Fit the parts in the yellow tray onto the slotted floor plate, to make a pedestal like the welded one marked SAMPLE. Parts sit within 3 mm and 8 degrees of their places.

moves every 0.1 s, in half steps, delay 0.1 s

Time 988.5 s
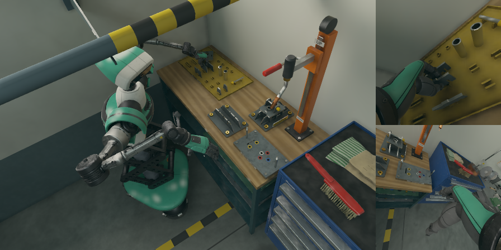C549 R480733410499600500600501499096t515488623i521606624m504606625r487607622l472604602e378696375 L483784634499600500414499449001t515460624i524444625m507444625r490459558l479460553e380713626

L519466420500530500500
L524482402498538499500r500499499l500499499
L524490397499540497500
L522494397499540497500
L521494398498540499500
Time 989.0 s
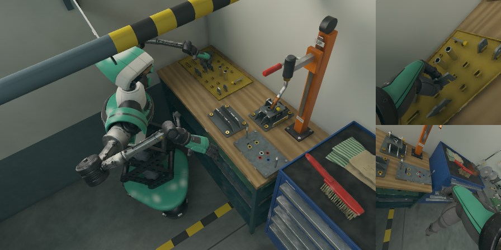C549 R480733410499600500600501499096t515488623i521606624m504606625r487607622l472604602e378697375 L488778611500600500403500477001t515460624i524444625m507444625r490458556l478459551e384715627

L524494397498542499500
L524494397497542496500
L522494397496542498500
L524494397499544497500
L524494397499544497500
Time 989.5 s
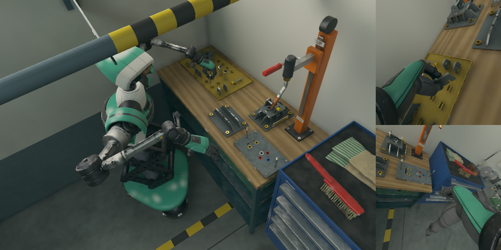C549 R480733410499600500600501499096t515488623i521606624m504606625r487607622l472604602e378697375 L494777583501600498401501517001t515460624i524444625m507444625r490458556l478459551e397720627

L523494399496542498500
L521494398496542498500
L522494397499542497500e573522481
L524492397499542497500e579520473
L524492397499540497500e580518467
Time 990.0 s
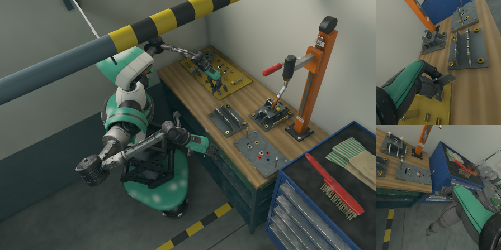C549 R480733410499600500600501499096t515488623i521606624m504606625r487607622l472604602e378696375 L501776555501600497416503554001t515460624i524444625m507444625r490458556l478459551e417727622

L521494398497540496500
L521494398497540496500t503481492m499510495
L521494403498536499500
L520496414498532499500
L512506443499520497500
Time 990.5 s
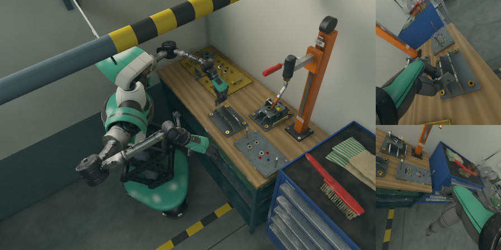C549 R480733410499600500600501499096t515488623i521606624m504606625r487607622l472604602e378696375 L507775528501600495441505581001t515460624i524444625m507444625r490458556l478459551e438733609

L504516475499510497500
L501514494
L499506497
hold
L500500500
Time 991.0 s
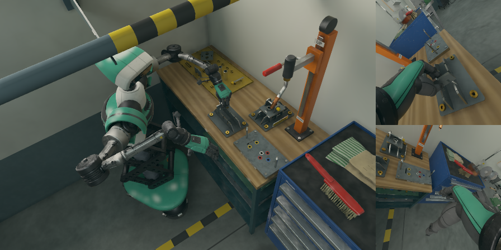C549 R480733410499600500600501499096t515488623i521606624m504606625r487607622l472604602e378696375 L508778522501600494448506585001t515460624i524444625m507444625r490458556l478459551e440735607

hold
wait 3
L498498499
hold
L497496501
hold
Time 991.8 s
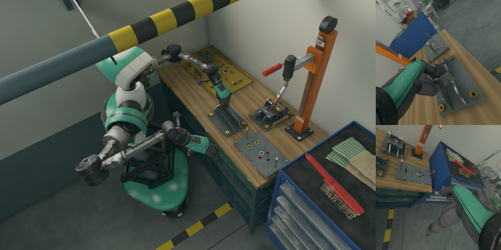C549 R480733410499600500600501499096t515488623i521606624m504606625r487607622l472604602e378696375 L508778522502600494448506585001t515460624i524444625m507444625r490458556l478459551e440735607

hold
L500498500
hold
L495502502503504499500
L490506502505506498500
L493508501505504498500
L497510501
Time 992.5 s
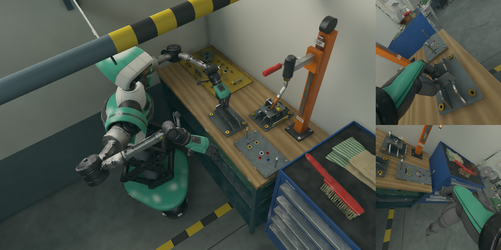C549 R480733410499600500600501499096t515488623i521606624m504606625r487607622l472604602e378696375 L507779522502600497450504586001t515460624i524444625m507444625r490458556l478459551e440735607

L499514502
L500518500t503482493m498511494
L498520499e500500500
L498518499
L500514500m500510495
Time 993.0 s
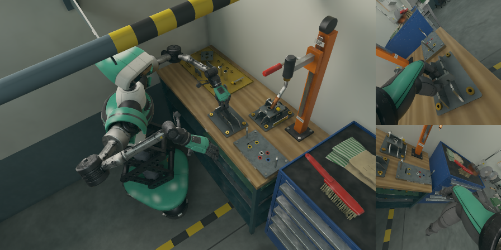C549 R480733410499600500600501499096t515488623i521606624m504606625r487607622l472604602e378696375 L507784522502600497450503587001t515460624i524444625m506445625r490458556l478459551e440736607

L500514500
L500516500
L497520501
L497524501
L501530503
